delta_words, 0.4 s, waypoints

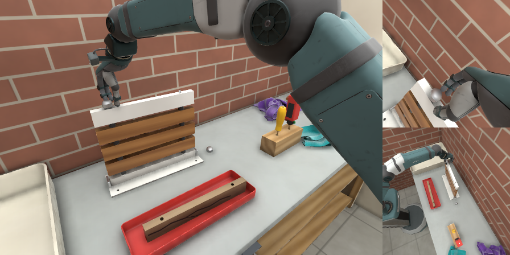R -243 220 587, -2 100 2, -72 -3 70, 35, tips 15 22 125, 24 72 126, 7 72 126. Base. Camera 527, -1 48 88, 100 3 0

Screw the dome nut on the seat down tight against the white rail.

R right 14 away 14 cw 1 open 1t500500500i500500500m500500499 B500500500
